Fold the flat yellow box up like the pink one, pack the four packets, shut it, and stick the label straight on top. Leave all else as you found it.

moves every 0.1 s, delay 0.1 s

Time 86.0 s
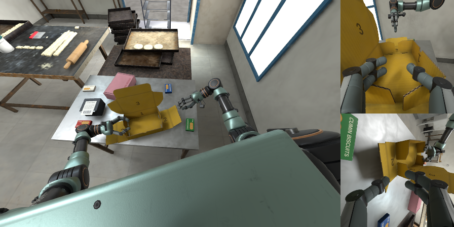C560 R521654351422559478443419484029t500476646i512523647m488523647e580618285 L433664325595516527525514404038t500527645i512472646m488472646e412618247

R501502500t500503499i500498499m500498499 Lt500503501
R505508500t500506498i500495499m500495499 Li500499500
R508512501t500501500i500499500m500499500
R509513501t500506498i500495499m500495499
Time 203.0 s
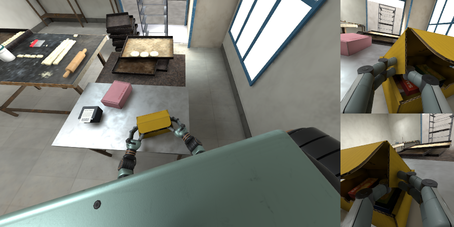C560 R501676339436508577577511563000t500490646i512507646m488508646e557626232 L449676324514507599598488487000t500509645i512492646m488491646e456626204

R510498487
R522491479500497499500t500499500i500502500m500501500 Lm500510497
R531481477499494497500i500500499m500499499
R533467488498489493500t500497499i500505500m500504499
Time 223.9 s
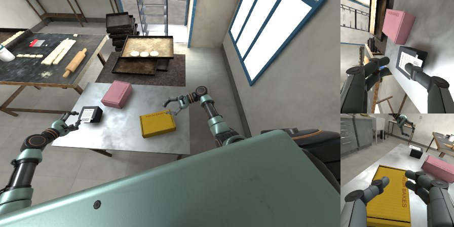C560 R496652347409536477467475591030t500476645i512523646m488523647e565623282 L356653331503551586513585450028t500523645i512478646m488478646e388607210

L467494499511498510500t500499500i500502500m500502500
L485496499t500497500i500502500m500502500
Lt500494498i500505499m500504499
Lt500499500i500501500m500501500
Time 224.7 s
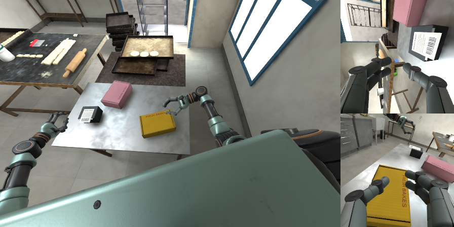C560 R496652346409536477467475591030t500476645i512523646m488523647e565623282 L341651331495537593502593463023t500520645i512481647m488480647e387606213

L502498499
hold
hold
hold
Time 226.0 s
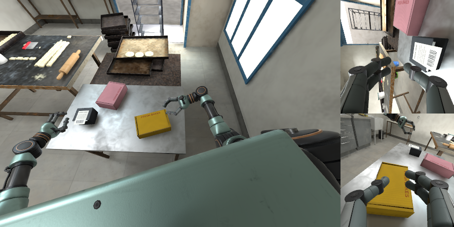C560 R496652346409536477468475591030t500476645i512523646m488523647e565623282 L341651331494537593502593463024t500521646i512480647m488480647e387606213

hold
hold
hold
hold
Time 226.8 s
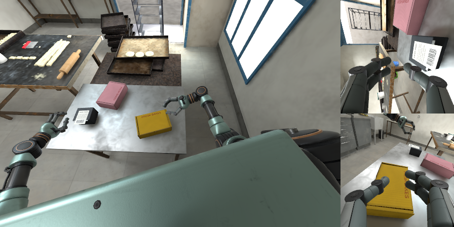C560 R496652346409536477467475591030t500476645i512523646m488523647e566623282 L342651331495537593502593463024t500521646i512480647m488480647e388606213

R502523499e500522501 L502522499e501524501
R501526499e499523501 L501526499e502525503
R500525500e499522501 L500524499e502524503
R500520499e499522501 L501520499e500522501
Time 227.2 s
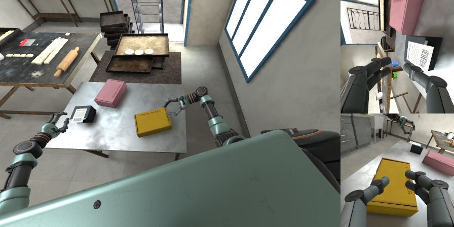C560 R496653346409536477467475591030t500476645i512523646m488523647e566623282 L342652331495537593502593463024t500521646i512480647m488480647e388607213

R501513499e500519501 L501512499e498518499
hold
hold
hold
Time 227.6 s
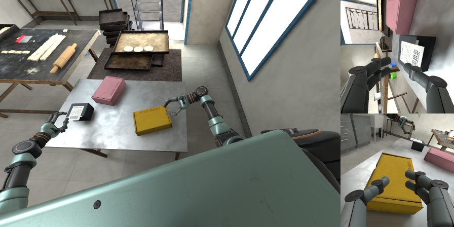C560 R496652346409536477467475591030t500476645i512523646m488523647e566623282 L342650331495537593503593463024t500521646i512480647m488480647e387606213

hold
hold
L501513499
L501526500
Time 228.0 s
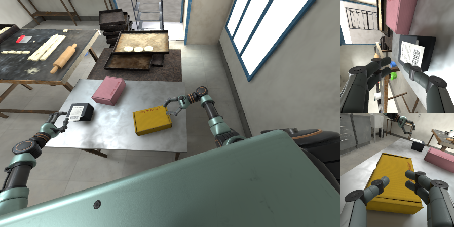C560 R496652346409536477467475591030t500476645i512523646m488523647e566623282 L341651331495537593502593463024t500521646i512480647m488480647e387606213

L502533501500499500500
L501529504
L501520509
L500509513t500499500i500501500m500501500
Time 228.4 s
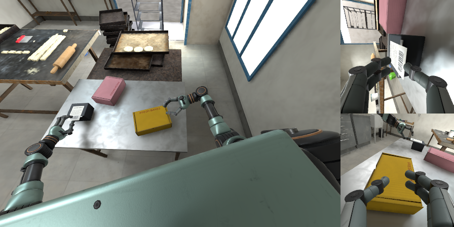C560 R496652346409536477467475591030t500476645i512523646m488523647e566623282 L341663332494537593503593463024t500521646i512480647m488480647e392611220

L500502511t500496499i500503499m500503499
L500500508t500496500i500504500m500504500
Lt500497499i500503499m500502499
L500497500t500493498i500505499m500505499
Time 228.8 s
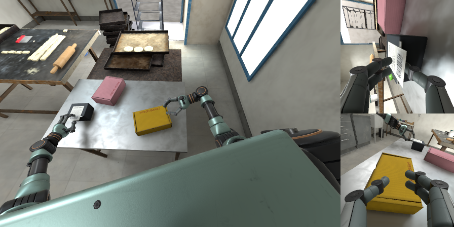C560 R496652346409536477467475591030t500476645i512523646m488523647e566623282 L341665337494537593503593463017t500518645i512483646m488482646e393611227

L501497497t500499500i500501500m500502500
Lt500497500i500502500m500502500
L501497498t500500501i500501501m500501501
L501497498t500497501i500504501m500504501
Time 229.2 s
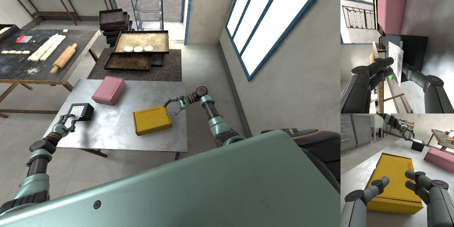C560 R496652346409536477467475591030t500476645i512523646m488523647e566623282 L341664336494537593503593463011t500514645i512486646m488485646e393611227

Lt500497501
Lt500496500i500505500m500505500
Lt500495500i500506500m500506500
Lt500495500i500506500m500506500
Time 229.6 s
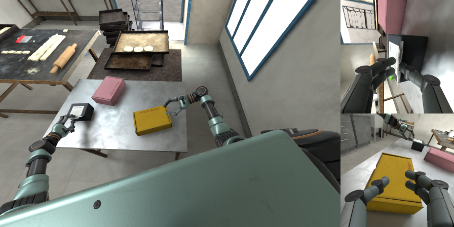C560 R496652346409536477467475591030t500476645i512523646m488523647e566623282 L341664336494537593503593463005t500511646i512489647m488489647e393611226

L501499499t500496500i500505500m500506500
Lt500496498i500504498m500504498
L501500499t500490495i500508496m500507496
Lt500485492i500511494m500511494
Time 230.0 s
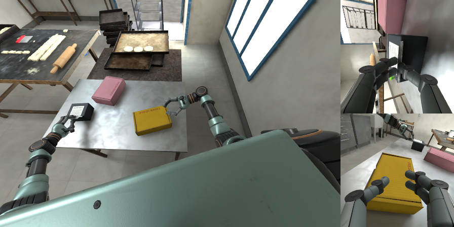C560 R496652346409536477467475591030t500476645i512523646m488523647e566623282 L341664336494537593503593463000t500508646i512494647m488493647e393611226

Lm500510495
Li500511495m500511495
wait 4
L501498498
hold
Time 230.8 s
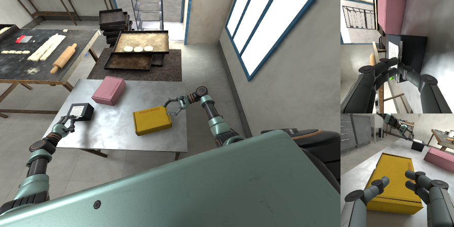C560 R496652346409536477467475591030t500476645i512523646m488523647e566623282 L341664336494537593503593463000t500507645i512494646m488494646e393611226

hold
R500499500 L501496492
R499499501 L501493487
R499498500 L501486483
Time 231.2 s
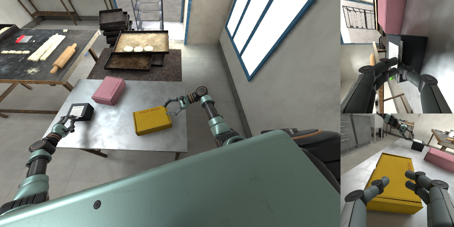C560 R496652346409536477467475591030t500476645i512523646m488523647e566623281 L341664335494537593503593463000t500506645i512494647m488494646e393611225

L501476484
L501468487
L502463490
L503460491
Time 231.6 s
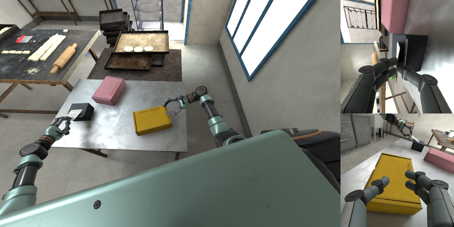C560 R495652347409536477467475591030t500476645i512523646m488523647e565623282 L341656329494538592503593462000t500506645i512494647m488494646e389608214

L507461492500502500500
L521470495501507500500
L537483499502512499500
L548494502502516499500
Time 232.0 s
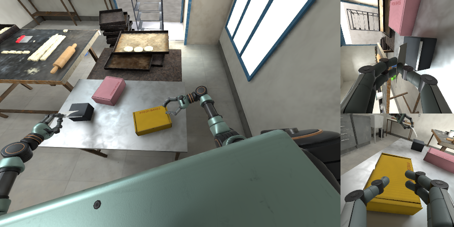C560 R495652347409536477467475591030t500476645i512523646m488523647e565623282 L345642327497538593501593462000t500506645i512494647m488494646e382599204

L553499504502518499500
L554502505501518499500
L554502505501518499500
L553502504502518499500
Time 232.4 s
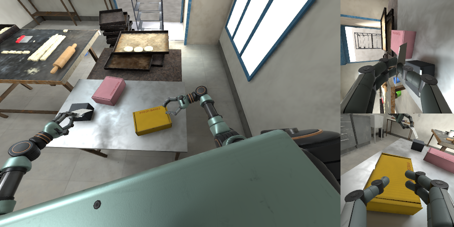C560 R495652347409536477467475591030t500476645i512523646m488523647e565623282 L363641328516535592495593465000t500506645i512494647m488494646e385601203

L554502504502519499500
L554503505501519499500
L554503505501519499500
L553503505501518499500
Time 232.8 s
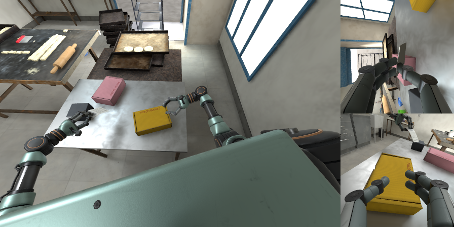C560 R495652347409536477467475591030t500476645i512523646m488523647e565623282 L388642330543533584487594469000t500506645i512494647m488494646e391609208

L554502505502518499500
L554502505502518499500
L554502505501518499500
L553502505501518499500
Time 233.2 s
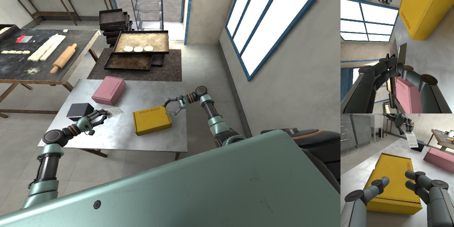C560 R495652347409536477467475591030t500476645i512523646m488523647e565623282 L410644332563530572482595476000t500506645i512494647m488494646e401617216

L554502506501519499500
L553503506501518499500
L553502506501518499500
R500499499 L554503505502518499500
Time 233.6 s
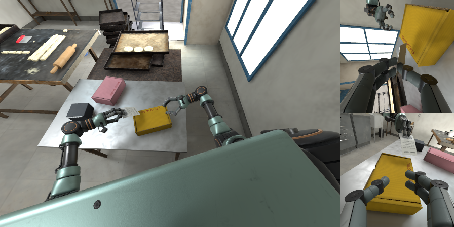C560 R495652347409536477467475591030t500476645i512523646m488523647e565623282 L429645334578529556478596482000t500506645i512494647m488494646e413623228

L553502505502518500500
L548502505501516500500
L542501504501514499500
L524501501500508500500
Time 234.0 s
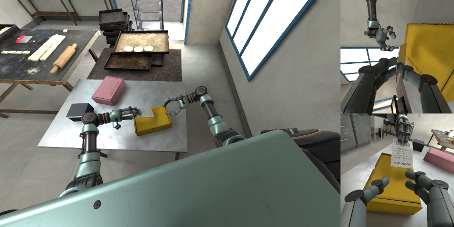C560 R495652346409536477467475591030t500476645i512523646m488523647e565623282 L454647336591526533475596491000t500506645i512494647m488494646e426624241

L509499500500504500500
R500499498500499500500
hold
hold
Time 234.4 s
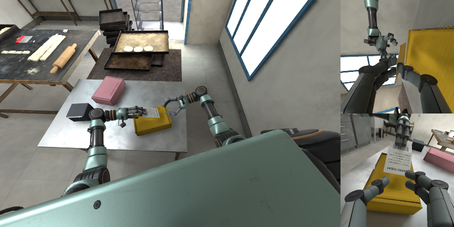C560 R495652346409536477467475591030t500476645i512523646m488523647e565623282 L460647337593526526475597493000t500506645i512494647m488494646e429624246

Li500512494
hold
L500500499
L499500499
hold
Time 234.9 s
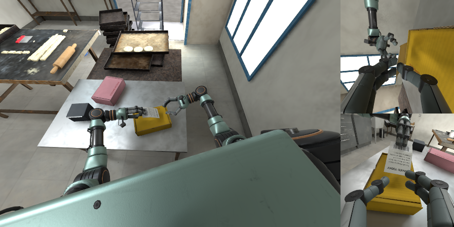C560 R495652346410536477467475591030t500476645i512523646m488523647e565623282 L460647337593526526475597493000t500506645i512494646m488494646e429623246

hold
hold
L502507499
R500499499 L503516498
L504520498500500501500
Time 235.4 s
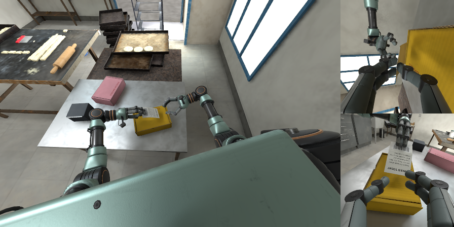C560 R495652346410536477467475591030t500476645i512523646m488523647e565623282 L460648337593526526475597493000t500506645i512494646m488494646e429623246

L502519498499500503500
L499516498498499508500
L496514497496499513500
L496512497495500518500
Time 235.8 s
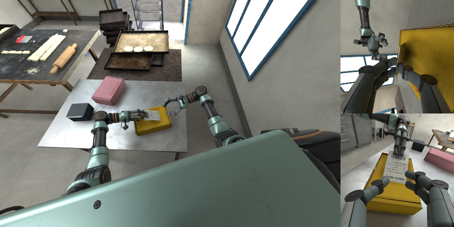C560 R495652346410536477467475591030t500476645i512523646m488523647e565623282 L461655336592528526473596492000t500506645i512494646m488494646e431623246

R499499499 L497511498494501521500
R494501499501500500500 L500510499494500522500
R487503499502500501500 L502508500494500520500
R476507499504501501500 L502504499496500513500
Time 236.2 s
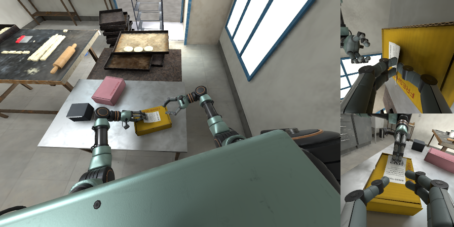C560 R494652346410536477467475591030t500476645i512523646m488523647e564623282 L459662336580556523446583484000t500506645i512494646m488494646e435624246

R468510499505501502500
R462511499506500502500
R462511499506500501500 L499500499
R468512498505500501500
